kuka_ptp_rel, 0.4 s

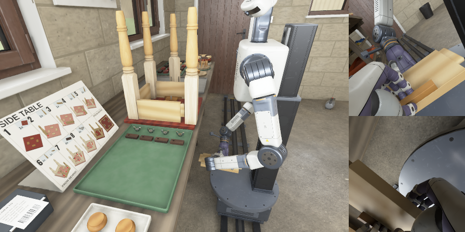R joints -23 12 -25 69 81 -43 53, 169 -1 409, 3 100 0, 8 -1 -100, 40, tips 15 19 124, 21 74 125, 4 74 125, -12 75 121, -28 77 109. L joints -20 20 -23 84 75 -66 -108, 167 78 431, -12 -31 -94, 15 93 -33, 10, tips 16 -35 124, 21 -61 126, 4 -60 125, -13 -58 122, -27 -57 109. Torso joints 573. Base. Camera 218 1009 1284, 22 -85 -47, -97 -23 -3

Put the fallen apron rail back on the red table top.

R: GRIP(10.9)
R: SET_thumb({thumb_x -0.1, thumb_y 17.5, thumb_z 0.1})
R: SET_index({index_x 0.0, index_y -15.5, index_z 0.3})
R: SET_middle({middle_x 0.0, middle_y -12.9, middle_z 0.2})
R: SET_ring({ring_x 0.0, ring_y -14.6, ring_z 0.2})
R: SET_little({little_x -0.1, little_y -14.1, little_z 0.2})
L: GRIP(0.0)
L: SET_thumb({thumb_x -0.3, thumb_y -1.7, thumb_z -1.1})
